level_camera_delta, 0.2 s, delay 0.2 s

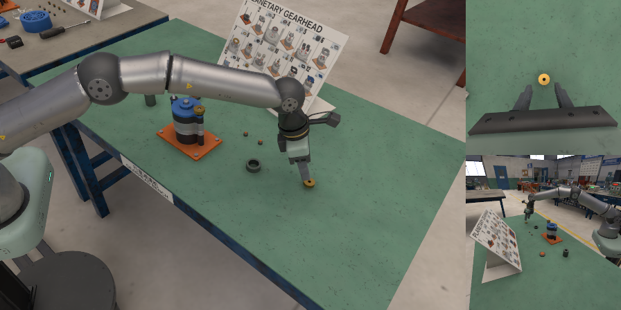R 199 625 585, 34 94 -4, -10 0 -99, 46. Base. Camera 1509, 2 71 71, 100 -3 0

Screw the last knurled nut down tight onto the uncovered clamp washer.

R513522496500500499500 B500500500
